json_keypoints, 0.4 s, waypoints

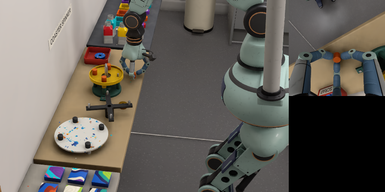R 432 3 811, 1 0 -100, 78 63 1, 23, tips 0 -19 133, 17 10 133, -17 9 133. Base. Camera -41 1542 1840, 22 -79 -57, -96 -28 2
{"arm": {"points": [431.3, 3.0, 930.8, 415.9, -10.3, 810.6, 449.0, 16.6, 811.0], "thumb": [0.0, -19.1, 132.9], "index": [17.2, 9.7, 132.7], "middle": [-16.6, 9.5, 132.9]}, "base": [0.0, 0.0, 0.000]}

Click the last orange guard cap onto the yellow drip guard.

{"arm": {"points": [431.2, 3.0, 930.8, 420.4, -6.6, 810.7, 444.4, 12.9, 810.9], "thumb": [0.0, -14.5, 132.9], "index": [11.6, 6.9, 132.8], "middle": [-10.7, 6.0, 132.8]}, "base": [0.1, 0.0, 0.000]}
